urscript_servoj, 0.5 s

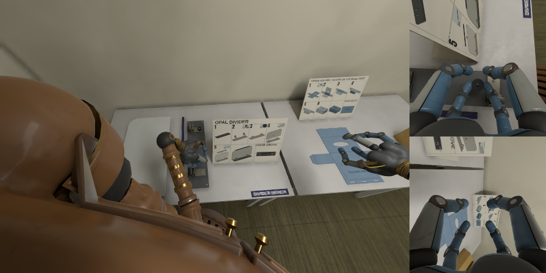R joints 98 53 -88 121 70 -56 31, 665 -402 351, 71 41 -57, 71 -41 58, 65, tips 0 -42 179, 42 0 178, 0 42 179, -42 0 179. L joints 77 -31 -37 131 17 -111 39, 424 205 103, 31 -47 -82, -29 -87 39, 40, tips 0 29 179, 29 0 179, 1 -30 179, -30 0 179. Torso joints 541. Base. Head 26 57. Camera 96 26 922, 48 24 -84, 44 -90 0
servoj([1.7042, 0.9196, -1.5418, 2.1187, 1.2224, -0.9750, 0.5331]) # right
rq_move(171) # right
set_thumb([0.000, -0.042, 0.179]) # right
set_index([0.042, 0.000, 0.178]) # right
set_middle([0.000, 0.042, 0.179]) # right
set_ring([-0.042, 0.000, 0.179]) # right
servoj([1.3501, -0.5450, -0.6385, 2.2946, 0.3007, -1.9452, 0.6777]) # left
rq_move(203) # left
set_thumb([0.000, 0.029, 0.179]) # left
set_index([0.029, 0.000, 0.179]) # left
set_middle([0.001, -0.030, 0.179]) # left
set_ring([-0.030, 0.000, 0.179]) # left
set_torso([0.541])
set_base([0.000, 0.000, 0.0000])
set_head([0.4507, 1.0016])

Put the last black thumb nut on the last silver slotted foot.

servoj([1.7017, 0.9194, -1.5420, 2.1192, 1.2186, -0.9753, 0.5362]) # right
rq_move(170) # right
servoj([1.2729, -0.6911, -0.5358, 2.3340, 0.2554, -1.8688, 0.5839]) # left
rq_move(222) # left
set_middle([-0.011, -0.014, 0.172]) # left
set_ring([-0.014, -0.013, 0.171]) # left
set_base([0.000, 0.000, -0.0002])
